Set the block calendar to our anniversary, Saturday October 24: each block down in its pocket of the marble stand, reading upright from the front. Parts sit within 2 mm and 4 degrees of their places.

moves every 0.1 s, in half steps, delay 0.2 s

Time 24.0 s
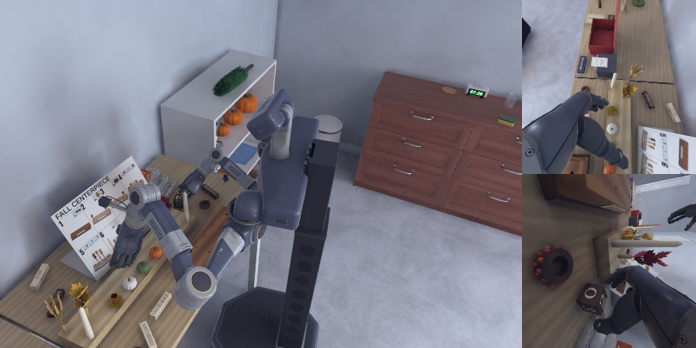C538 R431821608430571509486500401071t515504625i524589625m507589626r490540566l479540559e525813594 L403756475455576547502449586096t515512623i521394624m504394625r487393622l472396602e472732420

R502518501t500504500i500496500m500496500r500501500l500499500
R502510501t500503500i500498500m500497500
R502504501t500509500i500494500m500494500r500500498l500500499
R502502501t500502500i500499500m500499500r500499500l500500501
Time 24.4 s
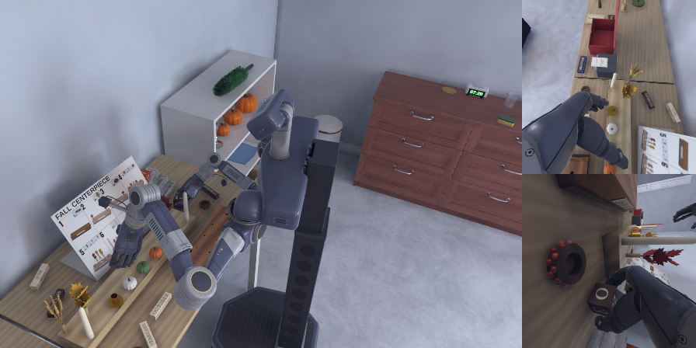C538 R429827608430571509486500401060t515510625i524585625m507585625r490540565l479539558e526813593 L403756475455576547502449586096t515512623i521394624m504394625r487393622l472396602e472732420

Rt500508499i500495500m500496499r500500498l500501499
Rt500503500i500494500m500494500r500500501l500500501
Rt500511500i500488500m500488500r500500501
Ri500488500m500489500
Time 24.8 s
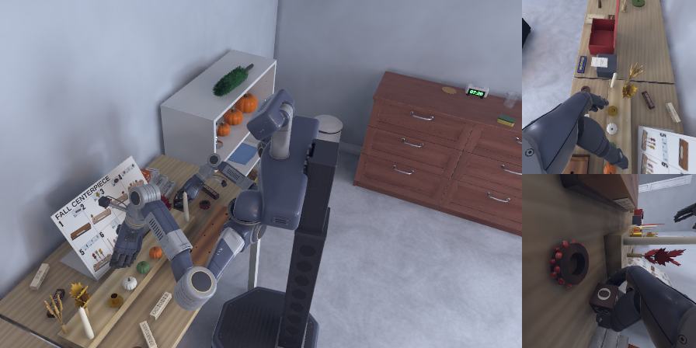C538 R429828608430571509486500401052t515515624i524582625m507581625r490540565l478539559e526813592 L403756475455576547502449586096t515512623i521394624m504394625r487393622l472396602e472732420

Rt500502500i500500499m500501500
Rt501511498i499500499m500500499r500500498l501500499
Rt502518496i499497499m499497498r500500497l501501497
Ri499493499m499494498
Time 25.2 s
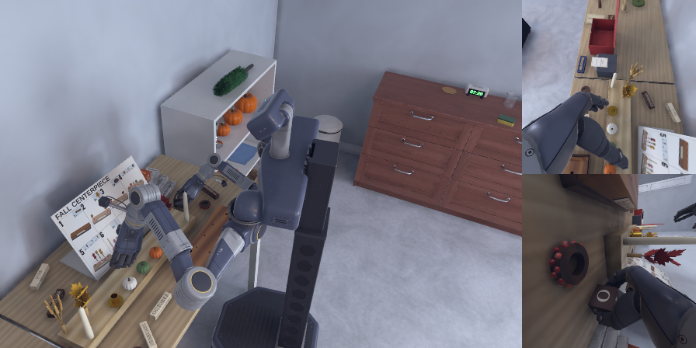C538 R429828608430571509486500401043t515517625i524574626m507574626r490540566l478539559e526813592 L403756475455576547502449586096t515512623i521394624m504394625r487393622l472396602e472732420

Rt501517496i499489498m499490497r500500497
Rm500489497r500500497l500500498
Rl500500498
Rm500491498r500500497l500501498
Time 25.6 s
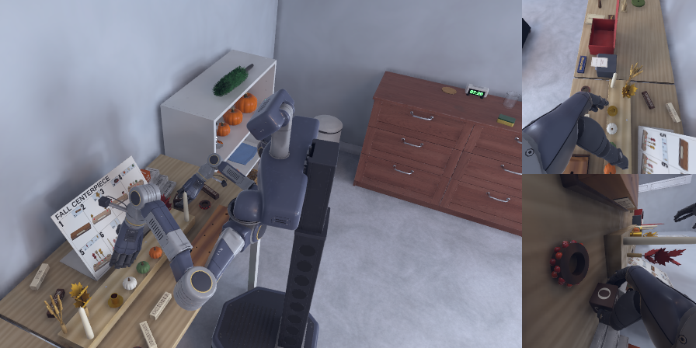C538 R429828608430571509486500401042t516521624i523577625m506577625r490540563l479540556e526813592 L403756475455576547502449586096t515512623i521394624m504394625r487393622l472396602e472732420

R502488501
R502470501i500490499r500501497l500501498
R504460502499506502500
R507460505499516502500
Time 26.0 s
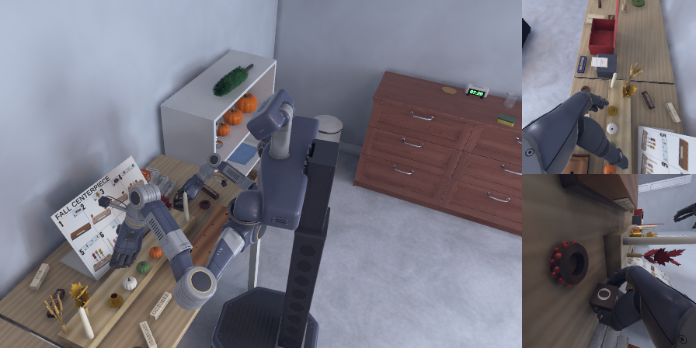C538 R429827608430571510486500401041t515520624i523576625m506576625r490540560l478541554e526813593 L403756475455576547502449586096t515512623i521394624m504394625r487393622l472396602e472732420

R511462511500526500500r500501498l500501498
R512460518500532500500
R515462526500534500500
R518466531500536500500r499502499
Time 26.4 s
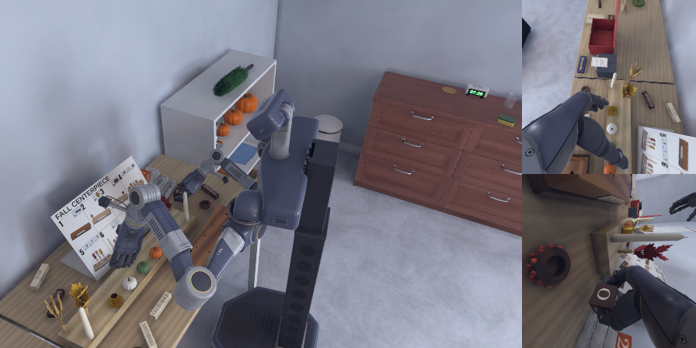C538 R430818609431571517475500403041t515520624i524576625m506576625r490541557l478541552e527813592 L403756475455576547502449586096t515512623i521394624m504394625r487393622l472396602e472732420

R521474534499536502500
R522478537499536502500
R523482540500536500500
R525486540502536501500
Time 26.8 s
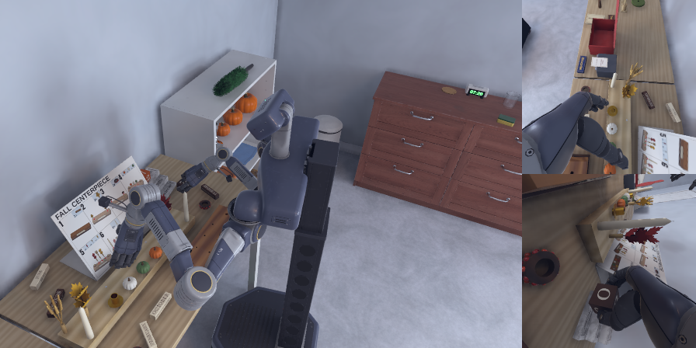C538 R434811616438571535450499413041t515520624i524576625m506576625r490543556l478542551e530813589 L403756475455576547502449586096t515512623i521394624m504394625r487393622l472396602e472732420

R525492540502536501500
R522494541500536500500
R522496541500536500500
R522500541500536500500
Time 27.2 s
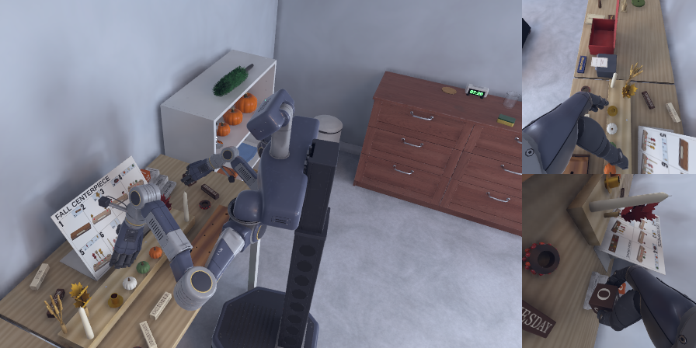C538 R439808626450570551429499430041t515520624i524576625m506576625r490543556l478542551e534813585 L403756475455576547502449586096t515512623i521394624m504394625r487393622l472396602e472732420

R522504541500534500500
R522506541500534500500
R522508541500536500500
R522512541500536500500
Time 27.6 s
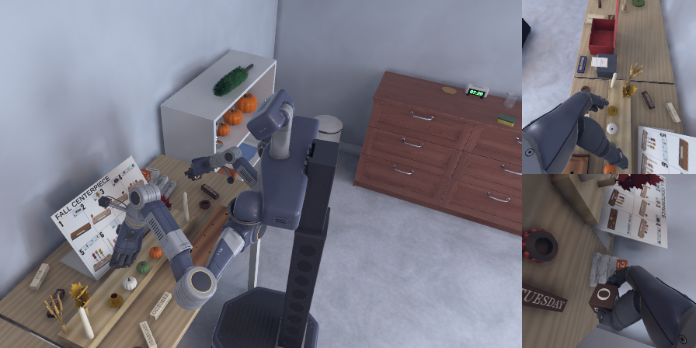C538 R444809635465571562412499452041t515520624i524576625m506576625r490543556l478542551e536813583 L403756475455576547502449586096t515512623i521394624m504394625r487393622l472396602e472732420

R522516541501536498500
R520520541501536498500
R519522538500536500500
R518528535500536500500
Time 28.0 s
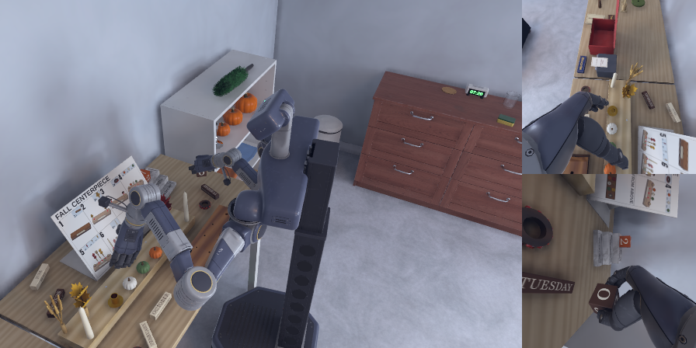C538 R450811645484571569403500477041t515520624i524576625m506576625r490543556l478542551e537812582 L403756475455576547502449586096t515512623i521394624m504394625r487393622l472396602e472732420

R515532532502536501500
R512536529500534500500
R509536521500532500500
R507532516500528500500
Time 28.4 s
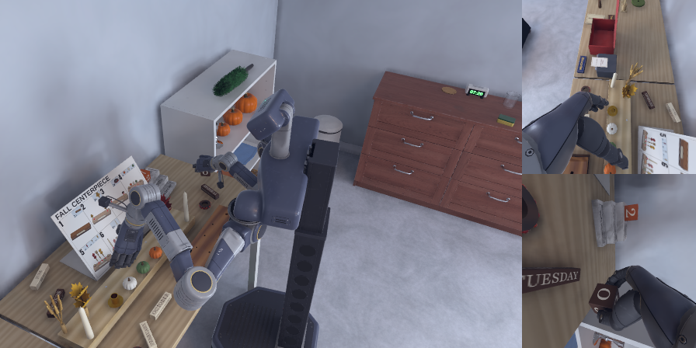C538 R454818653503571571400500505041t515520624i524576625m506576625r490543556l478542551e538812582 L403756475455576547502449586096t515512623i521394624m504394625r487393622l472396602e472732420

R503528508500518500500
R501528503500508500500
R502522501
hold
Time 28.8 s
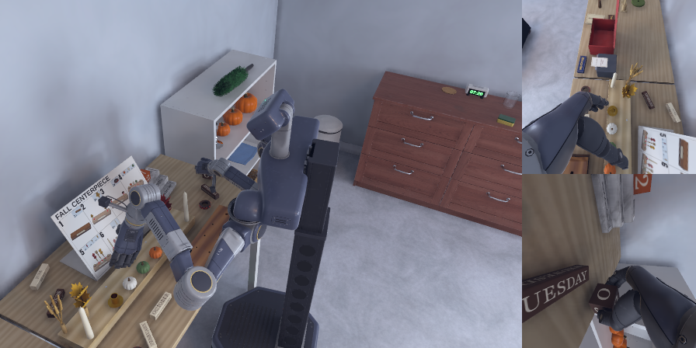C538 R455825656518571568403500525041t515520624i524576625m506576625r490543556l478542551e537813584 L403756475455576547502449586096t515512623i521394624m504394625r487393622l472396602e472732420

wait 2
Rt500509498i499495499m500496499
Rt499500500i500499500m500499500
Rt500499500i500502500m500502500
Rt500498500i500503500m500503500
